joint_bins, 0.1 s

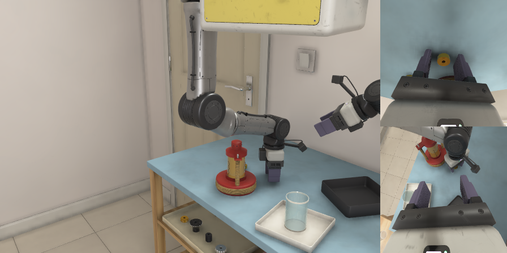R joints 20 36 -68 112 75 -46 125, 278 -4 239, -17 80 -58, 98 21 0, 66. L joints -11 -2 -9 85 -3 -74 140, 295 165 18, 0 0 -100, -76 -65 0, 50. Torso joints 667. Base. Camera -713 -417 598, 68 65 -33, 69 -73 -3

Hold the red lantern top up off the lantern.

128 128 128 128 128 128 128 179 126 128 128 137 128 121 127 135 128 128 128 128
